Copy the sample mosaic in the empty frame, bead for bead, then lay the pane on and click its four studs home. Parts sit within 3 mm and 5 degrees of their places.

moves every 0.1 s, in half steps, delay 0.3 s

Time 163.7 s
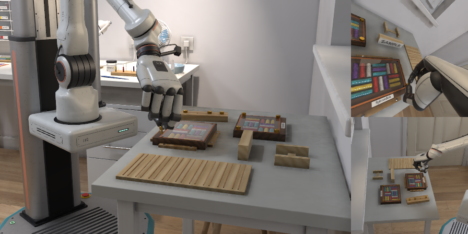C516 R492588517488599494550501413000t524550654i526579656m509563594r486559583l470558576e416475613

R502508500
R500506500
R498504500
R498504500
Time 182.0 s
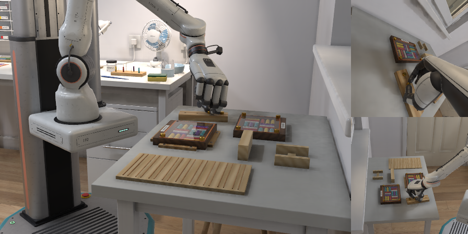C516 R529594580488599493549500413000t524550655i526581657m509562605r486557594l470556584e428476614

R498496498m500500496r500500496l500501497
R498494500m500500496r500501496l500501497
R498488500m500501497l500501498
R498482500
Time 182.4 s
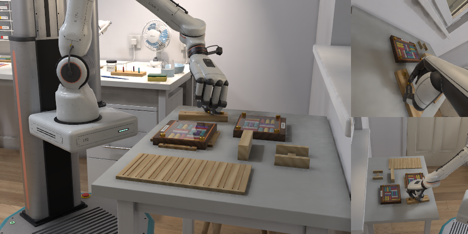C516 R529595579488599493549500413000t524551654i526580656m509561598r486557588l470556579e428476614

R500480498t501503499r499502498l500501499
R500480498i501497499m500501499
R498488500
R498496500
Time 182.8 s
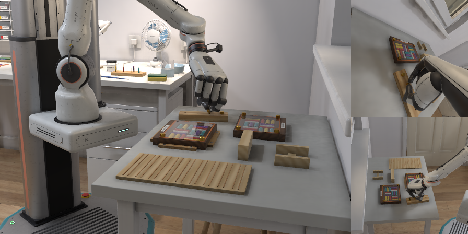C516 R529592580488599493549500413000t524551654i526579656m509562595r486558585l470557577e427476614

hold
hold
R491482493
R479466483
R458468463
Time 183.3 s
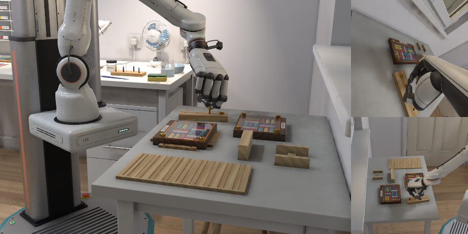C516 R529590580488599493549500413000t525551655i526579656m509563594r486559584l469558576e426476614

R438480444
R430490435
R428496435
R428500435
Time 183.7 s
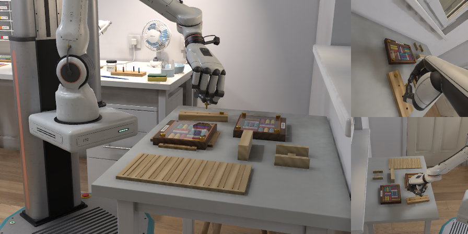C516 R525585575488599493549500413000t525551655i527579656m509563594r486559584l469558576e419475614

R433506439
R451518456
R472526476
R488518490
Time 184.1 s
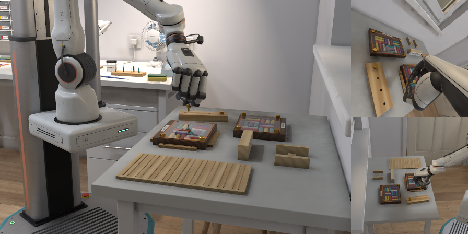C516 R509584561488599494550501413000t525551655i527579656m509563594r486559584l469558576e406476617

R495506497
hold
hold
R502500500
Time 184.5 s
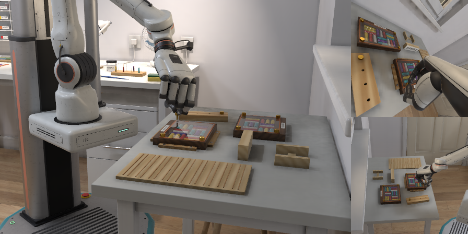C516 R502589554488599494550501413000t525551655i527579656m509563594r486559584l469558576e404476619

R502502498
R502504498
R500504498
R500506500
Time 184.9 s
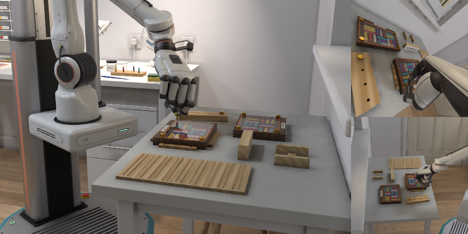C516 R502589554488599493549500413000t525551655i527579656m509563594r486559584l469558576e405476619

R498506500
hold
hold
hold
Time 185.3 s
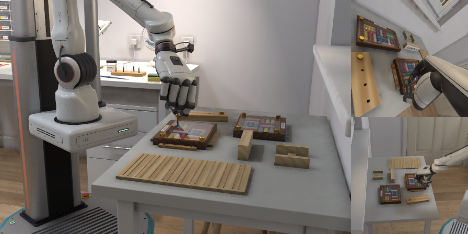C516 R503590554488599493549500413000t525551655i527579656m509563594r486559584l469558576e406476618

R500504500t500505498i500496498
R500508500t501507497i501493497m500500498r500501498l501500499
R498512498t501508497m500500497r500501497l501501498
R498512498m500501496r500501497l500501497
R498512500r500501497
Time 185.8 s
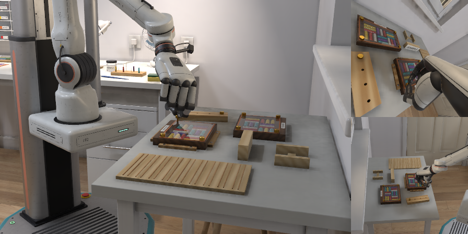C516 R503591554488599493549500413000t524551655i526579656m509563594r486559584l469558576e406476618

R500512500
R498518500
R498520500
R498518500
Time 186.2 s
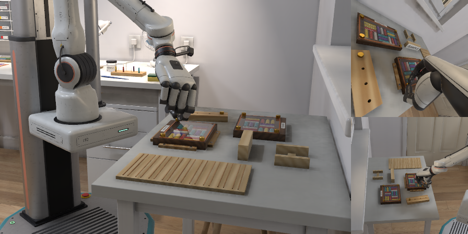C516 R503593554488599493549500413000t524551655i526579657m509564590r486560580l469559573e407475618

R498518500
hold
hold
R498510500t501504499i500496499
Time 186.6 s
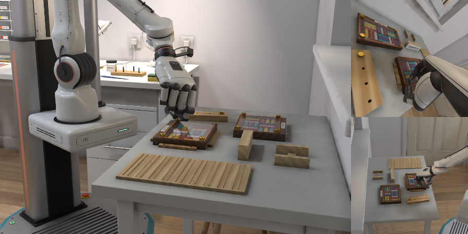C516 R503593554489599493549500413000t524551654i526579656m509564590r486561580l469559573e408475617

R498504500t501500500i500499500
R498502500t500499500i500501500
R498498500t500498500i500502500
R503482504t500497500i500503500
R512466510t500496500i500503500
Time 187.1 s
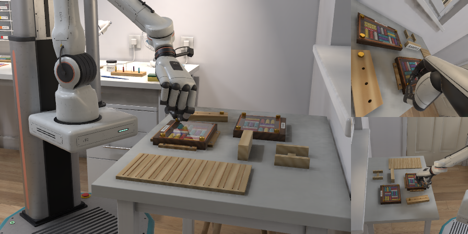C516 R503593554488599493549500413000t523550654i526579656m509564590r486561580l469559573e408476617

R534462525t501494500i499508500m500498506r500498506l500500503
R556468540t501496500m500498510r500498505l501497507
R569482547t501498501i499506501m500498511r500496506l501498504
R572492550m499500508r500499507l501498507
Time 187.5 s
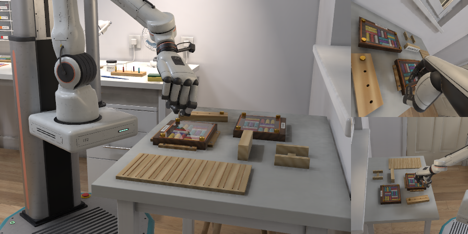C516 R505589556488599493549500413005t523547654i526582656m509564590r486561580l469559573e406476618

R574498552m499500506r500499506l501499506
R572500550r500501505
R570506549r500500503
R567512547r500500502l500500501
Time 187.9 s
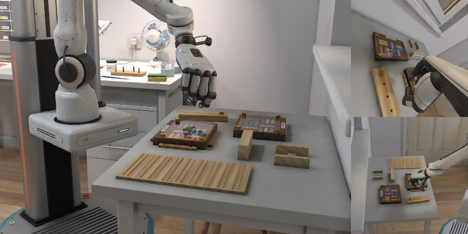C516 R520585567487599493549500413011t524544655i525589657m509562602r486557589l469556581e414475615

R549522533
R527528518
R509518507
hold
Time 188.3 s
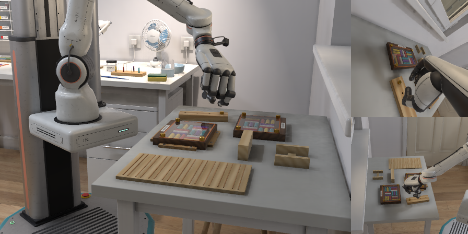C516 R535587577487599493549500413011t524544655i525590657m509561605r486557593l470556584e429476614

hold
hold
R503510495t500503500i500497500
R507522493t500505500i500495500
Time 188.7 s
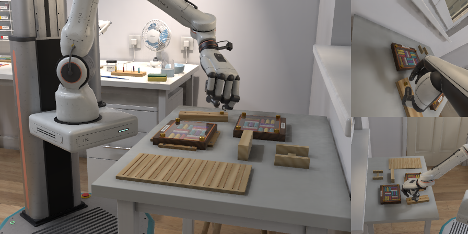C516 R538590579487599493549500413011t524544655i525590657m509561605r486557593l470556585e434477614

R507522493i500495500
R501514496t500503500i501494500
Rt500502500i501494500
R498502500t500498500
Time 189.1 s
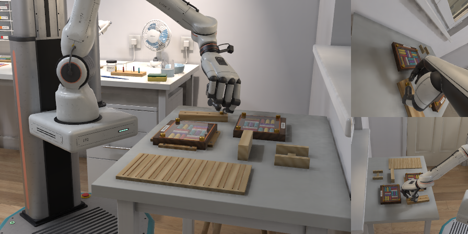C516 R539594578487599493549500413006t525547655i525587657m509561605r486557593l470556585e436478614

Ri500495500
Ri500495500
Ri500495500
Rt500502500i500499500
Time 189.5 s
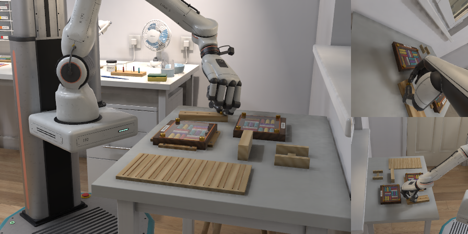C516 R539595578488599493549500413002t524548655i526581657m509561605r486557593l470556585e437478613

Rt500505499i500499499m500501498r500500498l501500498
Rt500505498m500500495r500500496l501500496
Rt500505498i500497499r500500496
R496498501m500500495r500500496l501500496
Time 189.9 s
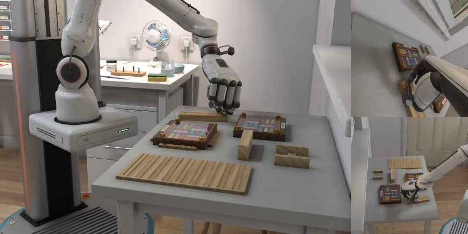C516 R539595578488599493549500413001t524547655i526578657m509561605r486557593l470556584e437478613

R496492499m500500496r500500496l500501497
R498476498m500500496l500501497
R497458494m500501496r499501497l500501497
R487452467
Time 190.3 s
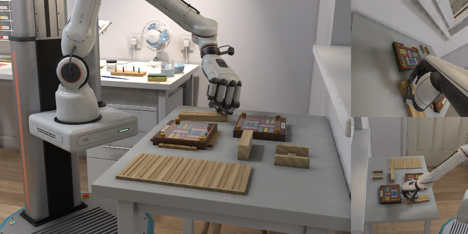C516 R539594578488599493549500413000t524549654i526578657m509562599r486557588l470556580e437478613

R475456439
R468474420r500502499
R468490414
R467500412
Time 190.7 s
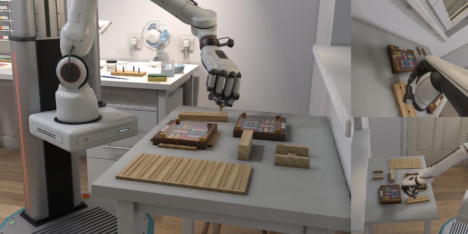C516 R538586573488599493549500413000t524549654i526577657m509563594r486558585l470557576e433477613

R470504415
R477516439
R485526466
R492518487
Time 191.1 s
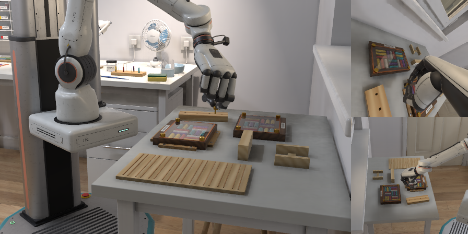C516 R531584554488599494550501413000t524549654i526577657m509563594r486559584l470557576e428476611

hold
hold
hold
R502502498
